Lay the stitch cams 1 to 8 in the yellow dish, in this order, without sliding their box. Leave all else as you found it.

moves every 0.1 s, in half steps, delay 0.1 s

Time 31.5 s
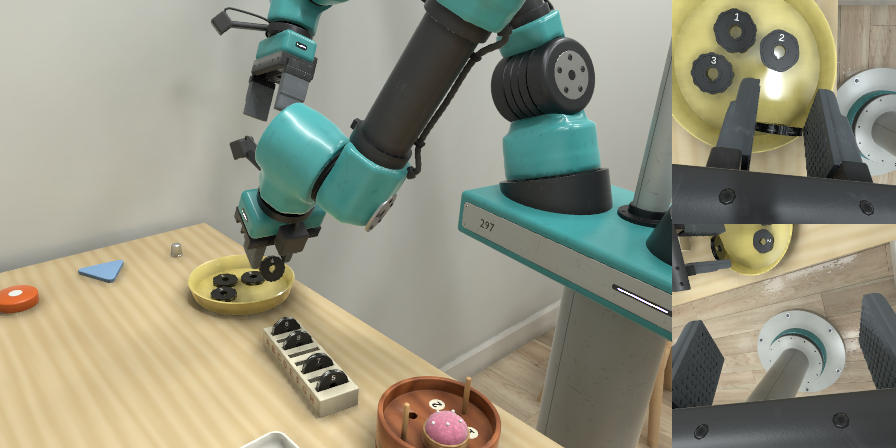C523 R476546464480588458446526580094 L478586426473584547587500549033

L498526506
L495518511
L492512514
L492510514
L493512512
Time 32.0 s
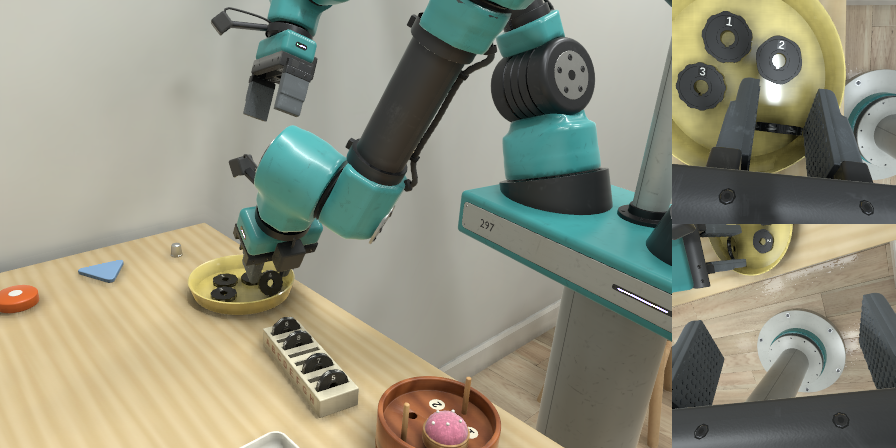C523 R476546464480588458446526580094 L477591428473584547587500549033

L494512508
L497510503501500498510
L499508502501500498509
L499504502500500500500
hold
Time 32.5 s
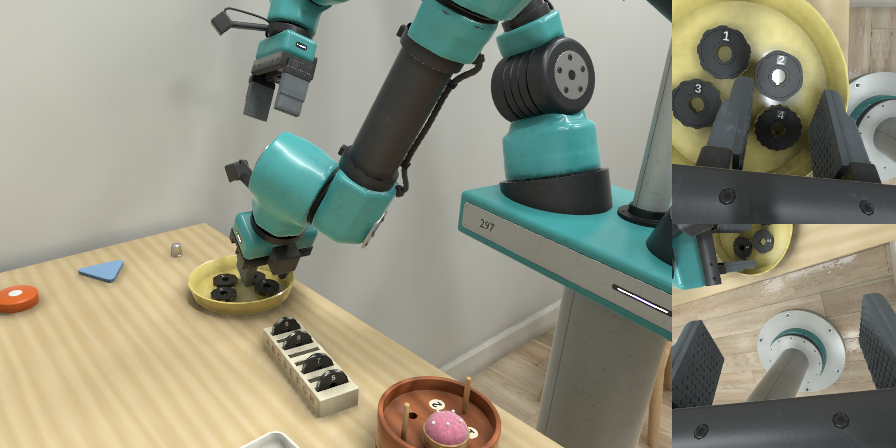C523 R476546464480588458446526580094 L476593430474584548587499549042

L500500500
hold
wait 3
L500484500
L502464496
L507450483502500501500
